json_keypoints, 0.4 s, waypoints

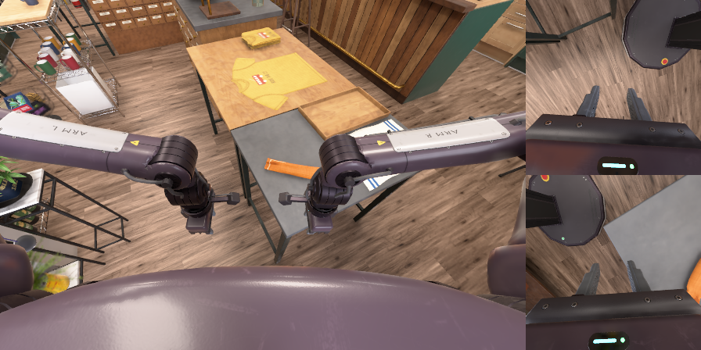R 314 -136 91, 0 0 -100, 100 1 0, 44. L 313 155 92, 0 0 -100, -100 -1 0, 44. Base. Head 0 57. Camera 125 1 645, 54 0 -84, 0 -100 0
{"right": {"points": [314.1, -136.7, 211.1, 281.6, -136.5, 91.2, 345.8, -135.8, 91.0]}, "left": {"points": [313.0, 154.8, 211.6, 281.1, 155.0, 91.5, 345.5, 155.8, 91.6]}, "base": [0.0, 0.0, 0.000], "head": [0.000, 0.999]}

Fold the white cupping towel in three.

{"right": {"points": [313.7, -137.7, 211.1, 281.2, -137.4, 91.2, 345.4, -136.7, 91.0]}, "left": {"points": [312.6, 153.8, 211.8, 280.7, 154.1, 91.7, 345.1, 154.8, 91.9]}, "base": [-28.5, -95.7, 0.233]}
